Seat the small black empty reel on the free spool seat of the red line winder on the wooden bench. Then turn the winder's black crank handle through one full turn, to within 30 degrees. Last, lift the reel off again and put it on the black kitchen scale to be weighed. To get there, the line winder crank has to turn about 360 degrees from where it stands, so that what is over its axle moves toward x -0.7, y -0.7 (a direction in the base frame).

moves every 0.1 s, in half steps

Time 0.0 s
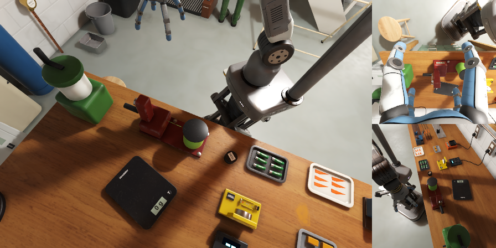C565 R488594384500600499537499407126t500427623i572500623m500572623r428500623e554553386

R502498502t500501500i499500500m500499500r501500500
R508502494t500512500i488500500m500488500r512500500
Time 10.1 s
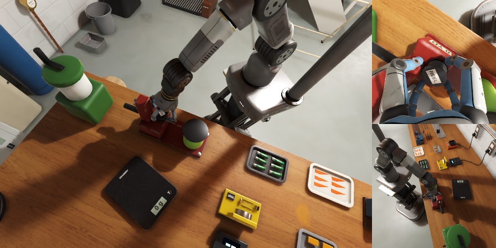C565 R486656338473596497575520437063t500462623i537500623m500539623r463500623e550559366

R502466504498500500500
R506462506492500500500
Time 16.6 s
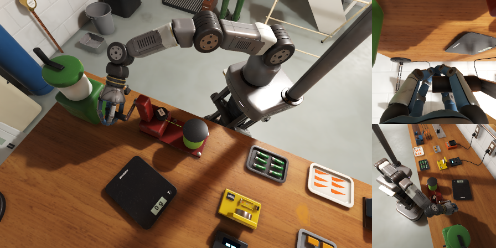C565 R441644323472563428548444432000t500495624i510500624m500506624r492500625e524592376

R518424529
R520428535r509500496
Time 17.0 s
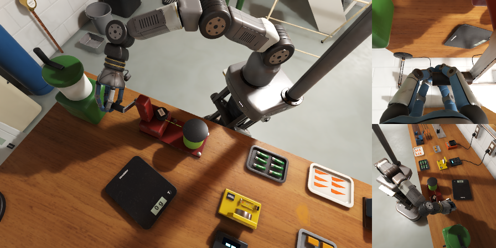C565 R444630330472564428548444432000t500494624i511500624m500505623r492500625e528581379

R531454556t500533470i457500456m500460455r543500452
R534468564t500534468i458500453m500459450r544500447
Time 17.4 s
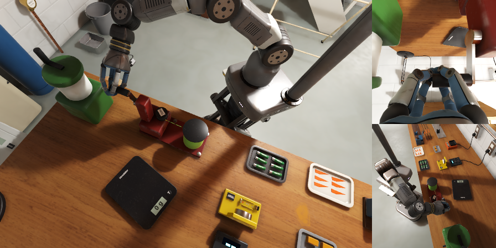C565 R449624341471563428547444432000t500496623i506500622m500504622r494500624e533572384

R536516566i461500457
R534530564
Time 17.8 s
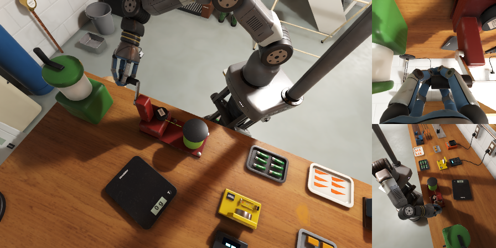C565 R454628352472564428547444432000t500496623i506500622m500504622r494500624e535569390

R518570531i461500455
R511578517
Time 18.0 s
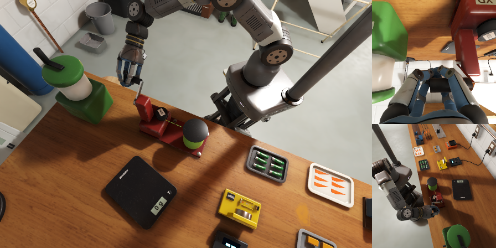C565 R456634355472564428547444432000t500496623i506500622m500504622r494500624e535570391

R502586502
R495586490
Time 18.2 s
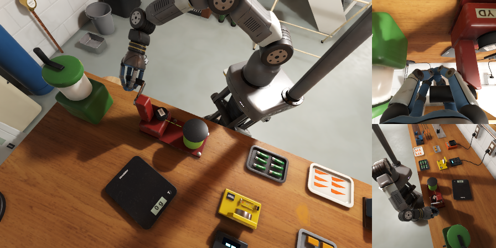C565 R456642355472564429547444432000t500496623i506500622m500504622r494500624e532574391

R493580482
R491576477
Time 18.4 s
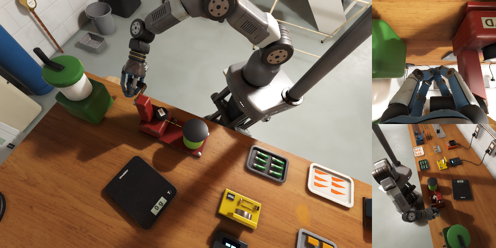C565 R455650353472565429547444431000t500496623i506500622m500504622r494500624e530578390

R488572471
R486568467
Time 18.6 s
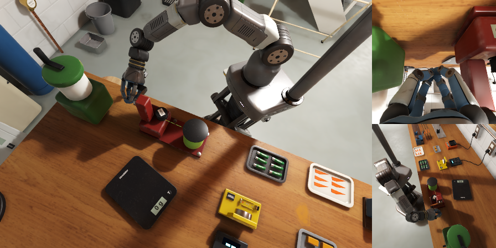C565 R453656351472565429547444431000t500496623i506500622m500504622r494500624e527583389

R483558455t500529474i464500463m500463460r540500457
R478548441t500524481i470500473m500468471r535500468
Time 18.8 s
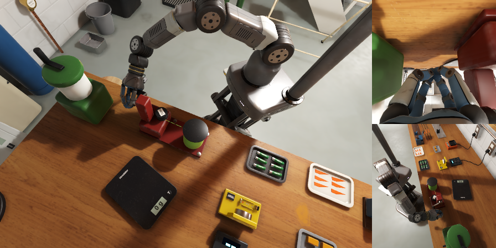C565 R452662347472564428547444432000t500496623i506500622m500504622r494500624e525587387

R478536435t500518487i477500482m500475480r528500478
R480524437t500512492i485500490m500483488r519500487
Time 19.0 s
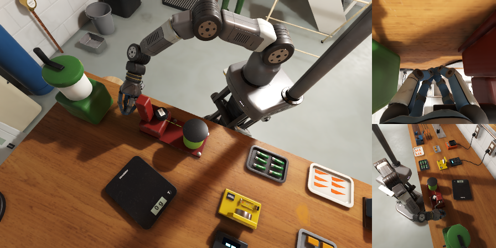C565 R449665342472564428547444432000t500496623i507500622m500504622r494500624e523592384

R485514447t500505496i495500496m500493495r510500494
R488508461t500503498i498500499m500497498r506500497
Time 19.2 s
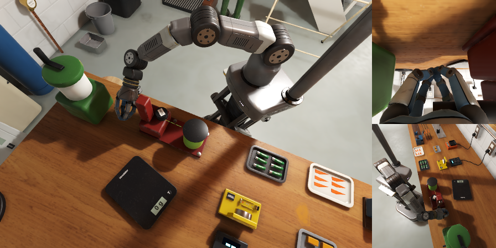C565 R447666337472564428547444432000t500495623i508500622m500505623r493500624e522595382

R494506472
R499506482i497500498
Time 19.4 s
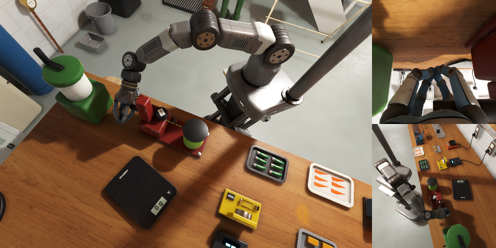C565 R446666334472564428547444432000t500494623i509500623m500506623r492500625e522597380

Rt500504497i496500498r507500496
hold
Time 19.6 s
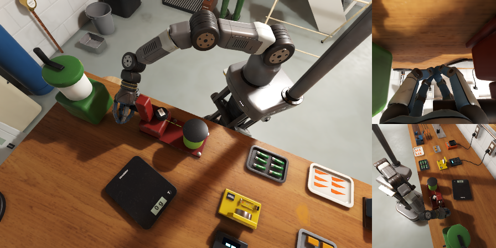C565 R446666334472563428547444432000t500494623i509500623m500506623r492500624e522597380

Rm500496497
R502504492t500500499i499500499m500499499r503500498
R504502498t500484502i514500502m500516502r486500501
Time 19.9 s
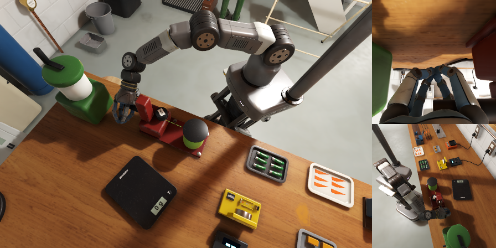C565 R446665334472563428547444432000t500493623i510500623m500507623r491500624e522597380

R504496506t500466502i533500502m500536502r465500501
R507490518t500462500i538500500m500541500r460500499
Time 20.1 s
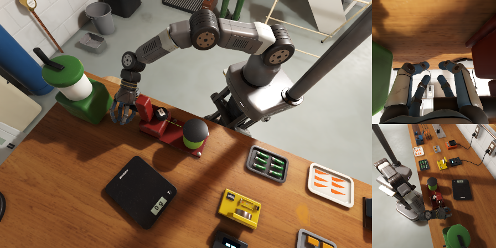C565 R446665335472564428547444432043t500471625i529500625m500527625r472500626e522596381

R510482531t500472498i532500497r470500498
R513474543t500487498i517500498r485500498
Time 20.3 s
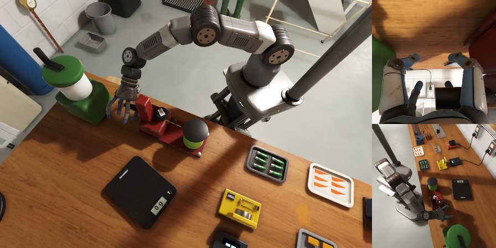C565 R447663338472564429547444432079t500453623i548500623m500546624r454500624e523593382

R513468547i505500499m500506499
R513462551i499500500r499500499
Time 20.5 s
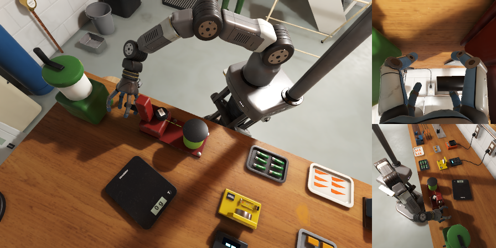C565 R448659344472564429547444432084t500451623i550500623m500549623r451500624e524590385

R517454553502498500500
R524444559506496504500
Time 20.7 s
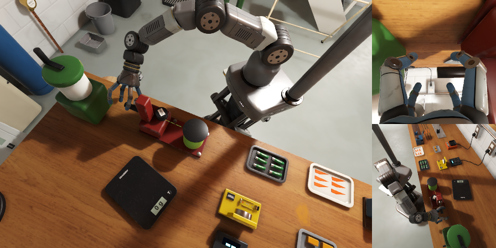C565 R450654350472565429548445431084t500451623i549500623m500549623r452500623e526586388

R536436560514494505500m500499500
R551428551521490509500t500501500i499500500
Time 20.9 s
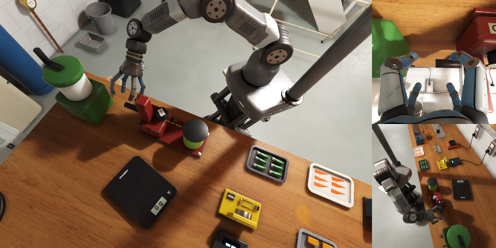C565 R454647356472568433551451429084t500451623i549500623m500549623r452500623e529578390

R566426536527488512500r501500500
R579432515531488512500
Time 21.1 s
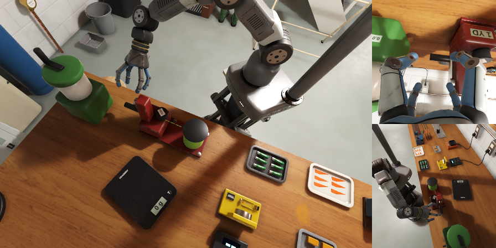C565 R461639359471574439556461427083t500452623i548500623m500548623r452500623e536568390

R586442493533488514500
R585452475535488514500
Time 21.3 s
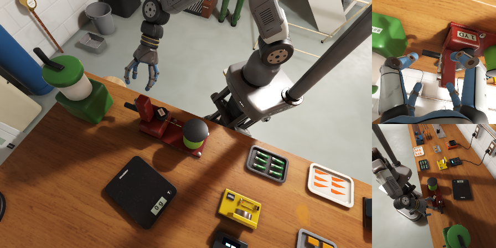C565 R470634358470579447561473425082t500452623i548500623m500548623r452500623e546559388

R580462463535488514500
R573472455535488514500
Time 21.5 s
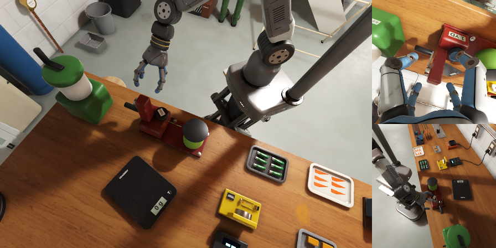C565 R478630354468584456565486425082t500452623i548500623m500548623r452500623e556552384

R563484454535490514500
R553496453533490512500
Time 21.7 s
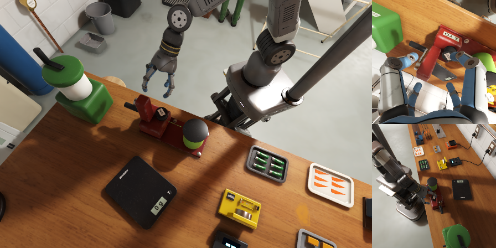C565 R485629349464587466568499427082t500452623i548500623m500548623r452500623e563549381

R539510454533492512500
R523526456535492512500
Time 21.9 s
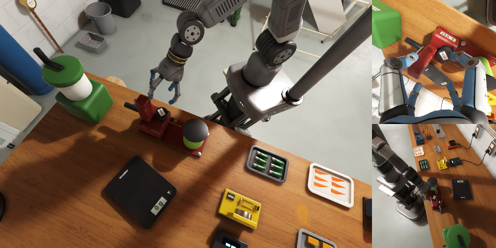C565 R488631343461589476570511430082t500452623i548500623m500548623r452500623e567548379

R510542463535494510500
R498558474533496510500
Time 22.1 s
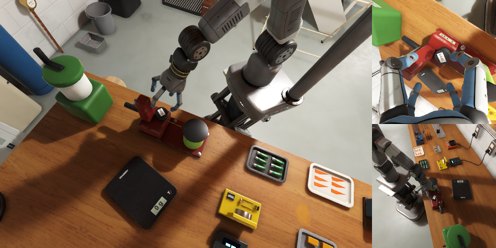C565 R489637340459590487571523433082t500452623i548500623m500548623r452500623e566549375

R493560484525498509500
R496548494514500505500
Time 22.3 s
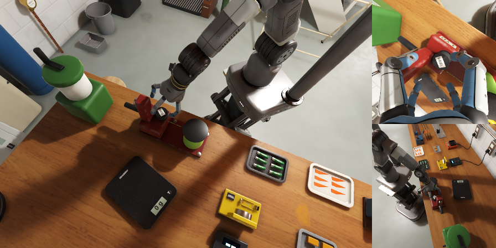C565 R488643338457590493571529436082t500452623i548500623m500548623r452500623e562551371

R498530500506500502500
R500512504
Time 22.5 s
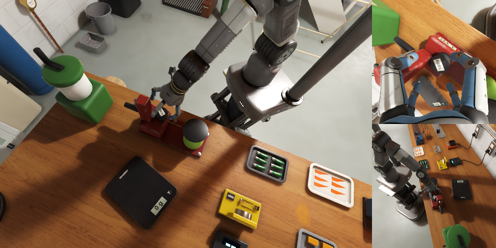C565 R488646338457590495571531437082t500452623i548500623m500548623r452500623e560552369

hold
R502498504
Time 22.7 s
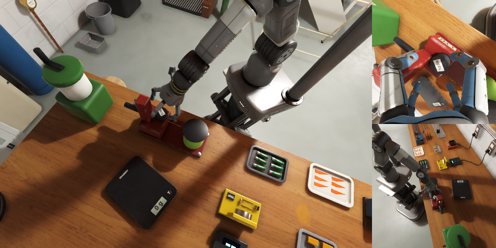C565 R488646338457590495571531437082t500452623i548500623m500548623r452500623e560553369

hold
R502502502t500505500i495500500m500495500r505500500
R500514502
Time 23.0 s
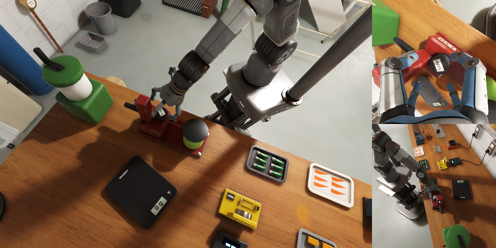C565 R488647338457590495571531437080t500453623i547500623m500547623r453500623e560553369

R498524502t500505500i495500500m500495500r505500500
R498532504t500505500i495500500m500495500r505500500
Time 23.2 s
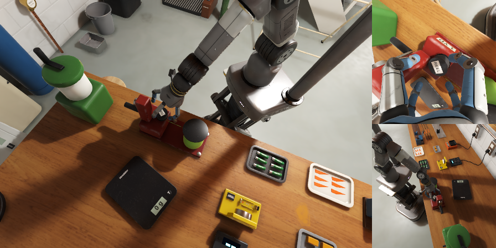C565 R488649338457590495571531437073t500457623i544500623m500544623r456500623e558554368

R500532504t500505500i495500500m500495500r505500500
R500526502t500505500i495500500m500495500r505500500
